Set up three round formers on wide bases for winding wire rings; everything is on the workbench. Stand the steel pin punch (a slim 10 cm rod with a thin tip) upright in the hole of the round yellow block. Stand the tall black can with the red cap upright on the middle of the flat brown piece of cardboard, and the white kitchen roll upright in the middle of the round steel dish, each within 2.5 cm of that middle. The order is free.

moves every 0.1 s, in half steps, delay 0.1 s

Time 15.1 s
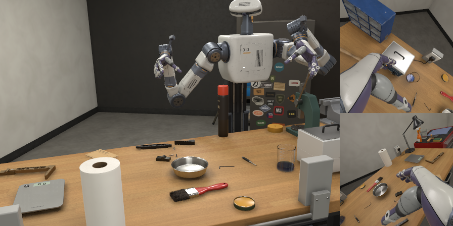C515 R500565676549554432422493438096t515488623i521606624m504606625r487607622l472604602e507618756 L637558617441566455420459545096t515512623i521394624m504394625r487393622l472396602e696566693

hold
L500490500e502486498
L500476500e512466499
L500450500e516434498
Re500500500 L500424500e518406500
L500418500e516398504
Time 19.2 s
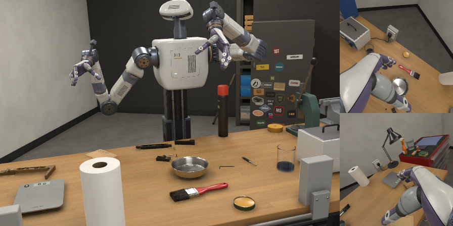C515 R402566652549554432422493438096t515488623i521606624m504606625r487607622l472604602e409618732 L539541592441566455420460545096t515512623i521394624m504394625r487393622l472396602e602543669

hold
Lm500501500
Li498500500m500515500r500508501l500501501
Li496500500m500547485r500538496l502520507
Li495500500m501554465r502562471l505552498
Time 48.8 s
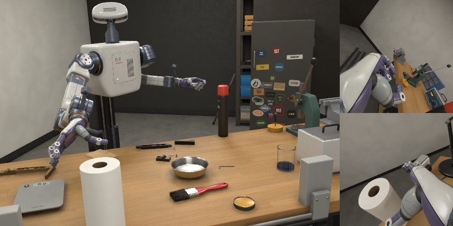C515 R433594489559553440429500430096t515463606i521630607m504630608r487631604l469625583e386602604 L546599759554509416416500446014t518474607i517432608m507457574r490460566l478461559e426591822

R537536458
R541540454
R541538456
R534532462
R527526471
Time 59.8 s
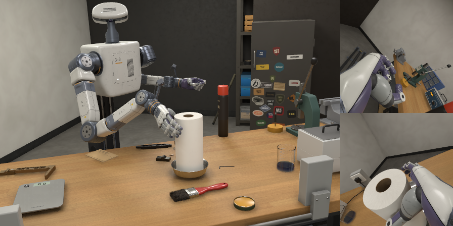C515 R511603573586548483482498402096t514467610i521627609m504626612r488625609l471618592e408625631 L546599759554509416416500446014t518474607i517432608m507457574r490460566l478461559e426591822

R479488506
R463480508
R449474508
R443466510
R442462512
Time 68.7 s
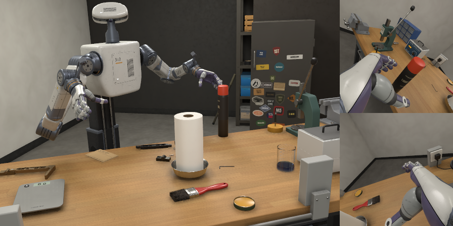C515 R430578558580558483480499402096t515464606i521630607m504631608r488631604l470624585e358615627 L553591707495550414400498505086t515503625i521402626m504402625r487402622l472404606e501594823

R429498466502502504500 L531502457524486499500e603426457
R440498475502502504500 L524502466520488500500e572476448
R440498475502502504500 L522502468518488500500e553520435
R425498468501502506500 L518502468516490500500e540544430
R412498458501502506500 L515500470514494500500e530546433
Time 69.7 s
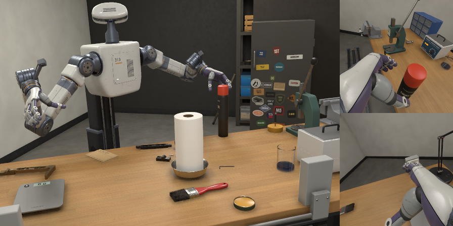C515 R396578542575564483478500403096t515464606i521630607m504631608r488631604l470624585e348610627 L563593693508572431401500489086t515503625i521402626m504402625r487402622l472404606e529589802

R502500498
hold
hold
L499510492i500501500r500502500l499500500
L502522480t500498500m500501500r500505500l500502501
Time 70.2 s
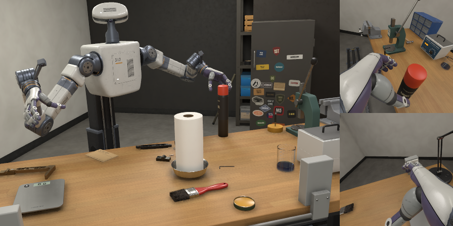C515 R396578542575564482477500403096t515464606i521630607m504631608r488631604l470624585e348610627 L564593693508571430401500489086t515503625i521402626m504402625r487402622l472404606e529589801

L504540462t500496500i500503500m500505500r500504500l500503501
L505548452500498500500t500496500i500504500r500504500
L503546454t500496500m500505500r500503500
L504536464i500503500
L503528474t500498500i500500499m500501500
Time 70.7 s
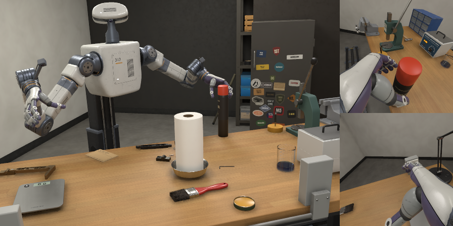C515 R396578542575564482477499403096t515464606i521630607m504631608r488631604l470624585e348610627 L564601685508571430401500489076t515499625i521407626m504407625r487408622l472407608e529598793

L502522480i500502500m500501500
L502514486t500498500i500500501m500501500
Lt500501500i500501500
Lt500501500
hold
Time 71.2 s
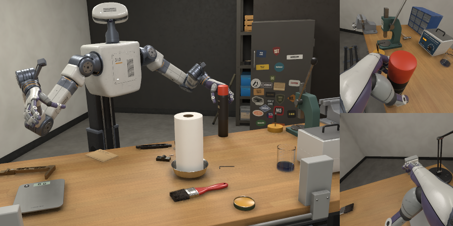C515 R396578542575564482477499403096t515464606i521630607m504631608r488631604l470624585e348610627 L565606680508571431401500488072t515496625i521409626m504409625r487409622l472407608e528602788

hold
Lt500497500i500505500m500505500r500504500l500510502
hold
Lt500497500i500505500m500505500r500505500l500508501
Lt500497500i500505500m500505500r500505500l500504500
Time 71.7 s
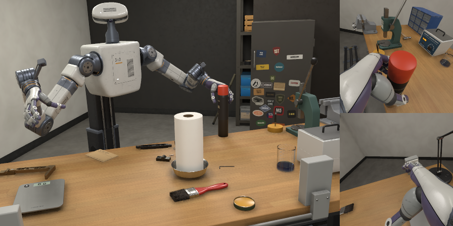C515 R396578542575564482477499403096t515464606i521630607m504631608r488631604l470624585e348610627 L565606680508571430401500488067t515495625i521413625m504413625r487412622l472415609e528602788

Lt500497500i500505500m500505500r500505500l500504500
Lt500497500i500505500m500505500r500505500l500504500
Lt500496500i500505500m500505500r500505500l500504500
Lt500496500i500505500m500499500r500505500l500504500
Lt500496500i500505500r500505500l500504500
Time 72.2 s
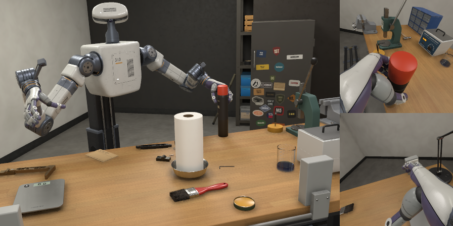C515 R396578542575564482477499403096t515464606i521630607m504631608r488631604l470624585e348610627 L565606680508571430401500488055t515491625i521421625m504420625r487419622l472422609e528602788

Lt500496500i500505500r500505500l500504500
Lt500495500i500499500r500505500l500504500
Lt500495500i500502500m500502500r500502500l500498500
Lt501485498i500509499m500505500
Lt502475495i500516497m500507499r500503499
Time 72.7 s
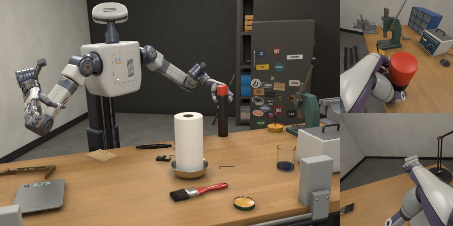C515 R396578542575564482477499403096t515464606i521630607m504631608r488631604l470624585e348610627 L565606680508571430401500488051t515486625i521423626m504418625r487426622l472427609e528602788

Lt502473494i499517496m500507498r500505499
Lt502472493i499521495m500509498r501506499l500502500
Lt502472493l500504500
Lt502471493
Lm500507499r500505499
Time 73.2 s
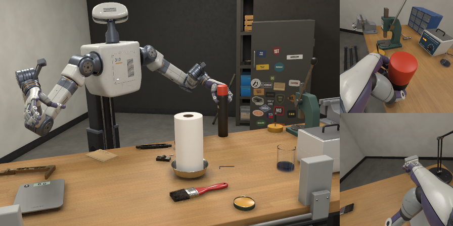C515 R396578542575564482477499403096t515464606i521630607m504631608r488631604l470624585e348610627 L565606680508571430401500488046t515484624i521424625m504422625r488427622l472426609e528602788

L500498500
L500484500e508488499
L500466500
L498442500
L490430497500502500500
L472430485500508500500
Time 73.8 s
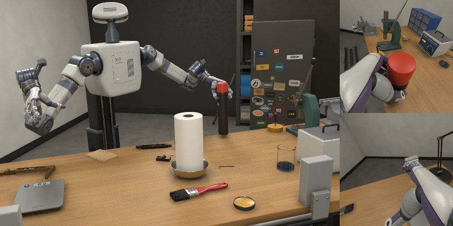C515 R396578542575564482477499403096t515464606i521630607m504631608r488631604l470624585e348610628 L565601680508571430401500488046t515484625i521424625m504422625r487428622l472428609e530600787

L449444468500514500500
L425470451500522500500
L410488442500526500500e508514445
L400500437500528500500e505518438
L400500437500528500500e501518434
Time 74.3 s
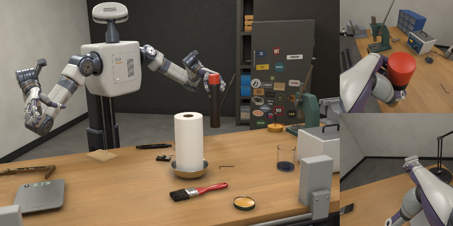C515 R396578542575564482477499403096t515464606i521630607m504631608r488631604l470624585e348610628 L551590672499572430400500501046t515484625i521424625m504422625r487428621l472428609e534600776

L399500434500528500500e498520427
L401498435500528500500e494518425
L401500435500528500500e492516423
L400500437500528500500e488514422
L398500438500528500500e486514422
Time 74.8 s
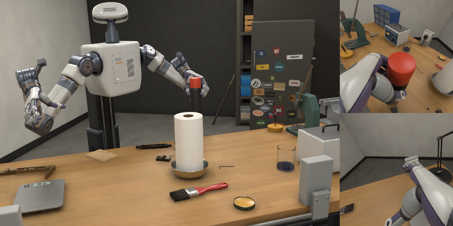C515 R396578542575564482477499403096t515464606i521630607m504631608r488631604l470624585e348610628 L527590656483572432403500524046t515484625i521424625m504422625r487428621l472428609e534605758

L396498440500528500500e483512422
L395500446500528500500e480510425
L393500450500528500500e476508427
L390500458500528500500e475508433
L387498463500528502500e471506434
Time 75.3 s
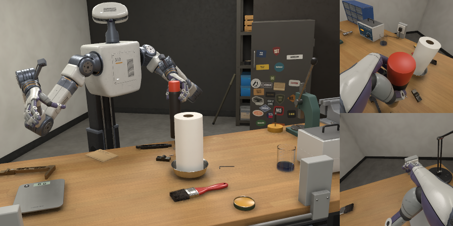C515 R396578542575564482477499403096t515464606i521630607m504631608r488631604l470624585e348610628 L501591642468572438411500546046t515484625i521424625m504422625r487428621l472428609e529607739

L384500471500528502500e469506438
L384500475500528500500e466506440
L381500481500530500500e464504442
L383498485500528500500e462504441
L382500489500528500500e460502443
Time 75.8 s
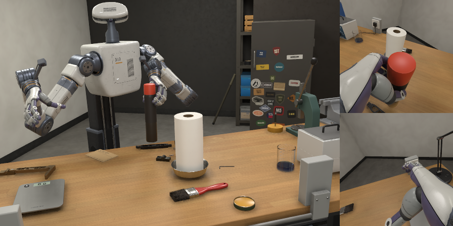C515 R396578542575564482477499403096t515464606i521630607m504631608r488631604l470624585e348610628 L472591635454572448425500566046t515484625i521424625m504422625r487428621l472428609e521608724

L382500491498528500500e456502445
L384500491500528500500e453500449
L382498491500528502500e464482444
L381498489500528502500e487452436
L382500489500528500500e502426430
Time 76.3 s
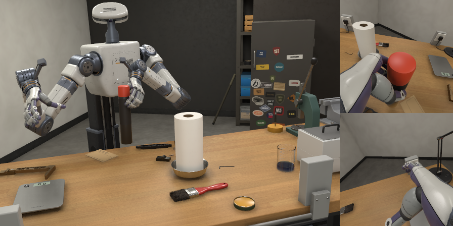C515 R396578542575564482477499403096t515464606i521630607m504631608r488631604l470624585e348610628 L443591632443572460442500582046t515484625i521424625m504422625r487428621l472428609e510608710

L384502489500526500500e504412426
L392506492500524500500e498412431
L424524496500518500500e501434456
L458540497500512500500e506458481
L486548498e514478498
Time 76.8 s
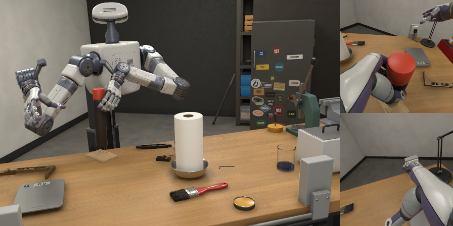C515 R396578542575564482477500403096t515464606i521630607m504631608r488631604l470624585e348610627 L416594630437572472460501592046t515484625i521424625m504422625r487428621l472428609e510590694

L500540500e511494505
L504524500e508500505
Le502500502
L500500500
hold
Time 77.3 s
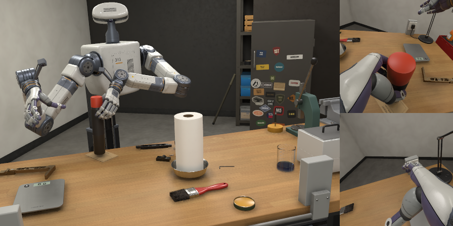C515 R396578542575564482477499403096t515464606i521630607m504631608r488631604l470624585e348610627 L414602630436572473462501593046t515484625i521424625m504422625r487428621l472428609e512588694

hold
L502498500502500498500
L500500498504500496500
L500502498504500496500
L498504498
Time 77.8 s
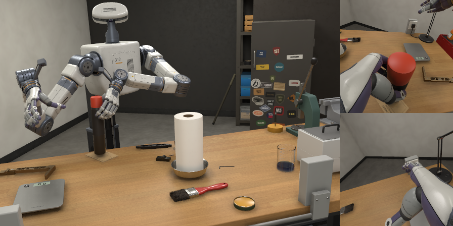C515 R396578542575564482477499403096t515464606i521630607m504631608r488631604l470624585e348610628 L414602630436573475462500593046t515484625i521424625m504422625r487428621l472428609e511587694

L500502500502500498500
L500500500
hold
hold
L500500500
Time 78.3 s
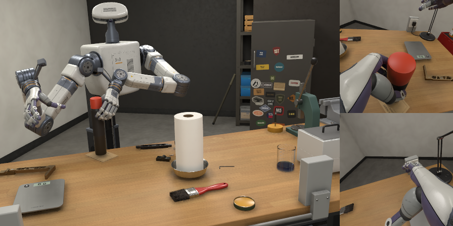C515 R396578542575564482477499403096t515464606i521630607m504631608r488631604l470624585e348610628 L414603630438574476462498593046t515484625i521424625m504422625r487428621l472428609e511586693

L500504500
L500508502
L500510502
L500510500
L502510500
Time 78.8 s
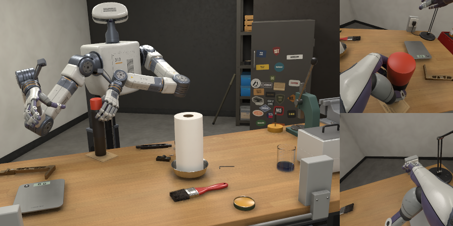C515 R396578542575564482477499403096t515464606i521630607m504631608r488631604l470624585e348610628 L414604630437574476462499593046t515484625i521424625m504422625r487428621l472428609e511587693

L502510500
L500498500
Lt500471493m501508498r501503500
L500498500
hold
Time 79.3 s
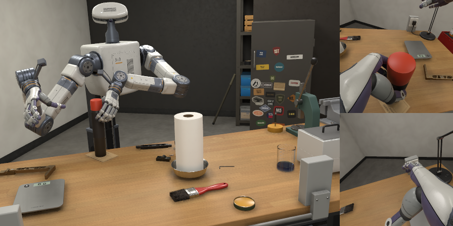C515 R396578542575564482477499403096t515464606i521630607m504631608r488631604l470624585e348610628 L414605630438574476462499593046t515484625i521424625m504422625r487428622l472428609e511588694

hold
hold
L500500500t501476495i499516497m500506498
Lt500491499i500506499m500502499r500501500
Lt500501500i500499500m500499500r500499500l500499500
Lt500503500i500497500m500497500r500497500l500497500
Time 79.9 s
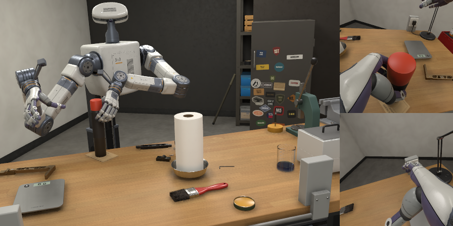C515 R396578542575564482477499403096t515464606i521630607m504631608r488631604l470624585e348610628 L414605630437574476462498593047t515485625i521424625m505422625r487428622l472428609e511588694

Lt500504500i500495500m500495500r500495500l500494500
Lt500514499i500485500m500486500r500481500l500480498
Li500486500m500488500r500482500l500481498
Lt500508500m500493500
Lt500501500i500498500r500497499
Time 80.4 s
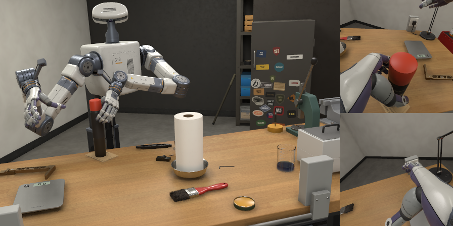C515 R396578542575564482477499403096t515464606i521630607m504631608r488631604l470624585e348610628 L414605630437574476462499593076t515499624i521408626m505408625r487408622l472407608e511588694

hold
L502498500t500504500i500495500m500495500r500495500l500496498
L510490503
L519478508
L533462514l500497499
L542450517e541452509
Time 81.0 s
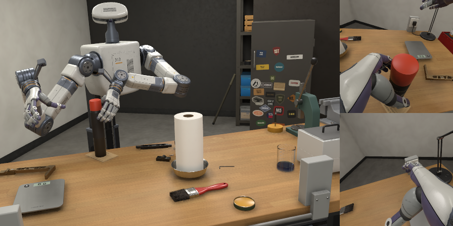C515 R396578542575564482477499403096t515464606i521630607m504631608r488631604l470624585e348610628 L415603630438574476462499593085t515504624i521403626m504403625r487402622l472405607e512587694

L544440517e554418506
L546432517e559396509
L548422519500500500500e553402516
L550414520e544422523
L540424517e532448522
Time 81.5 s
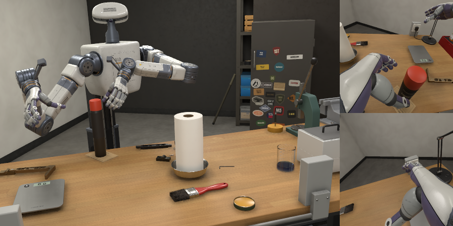C515 R396578542575564482477499403096t515464606i521630607m504631608r488631604l470624585e348610628 L426588635438574475462499592086t515504624i521403626m504403625r487402622l472402606e524569697

L529444511e522464517
L515472506
hold
hold
hold
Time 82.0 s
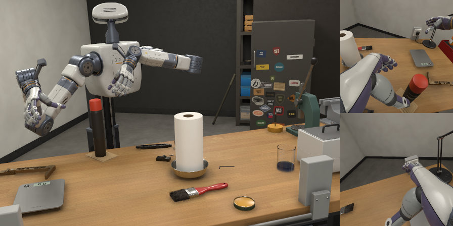C515 R396578542575564482477499403096t515464606i521630607m504631608r488631604l470624585e348610627 L433576637438574475462499593086t515504624i521403626m504403625r487402622l472402606e529561701

hold
hold
hold
hold
hold
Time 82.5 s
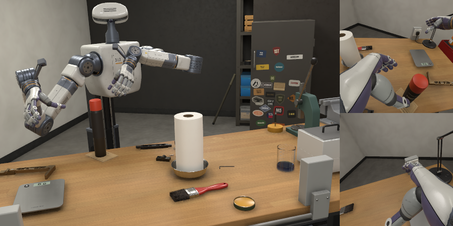C515 R396578542575564482477499403096t515464606i521630607m504631608r488631604l470624585e348610627 L433576637438574475462499593086t515504624i521403626m504403625r487402622l472402606e529561701

hold
hold
hold
hold
hold
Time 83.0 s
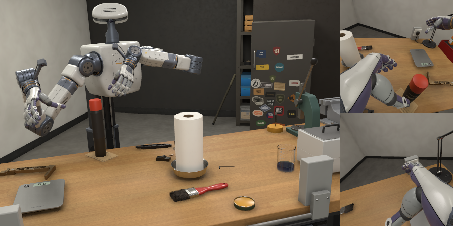C515 R396578542575564482477499403096t515464606i521630607m504631608r488631604l470624585e348610627 L433577637438574476462499593086t515504624i521403626m504403625r487402622l472402606e529561701

done
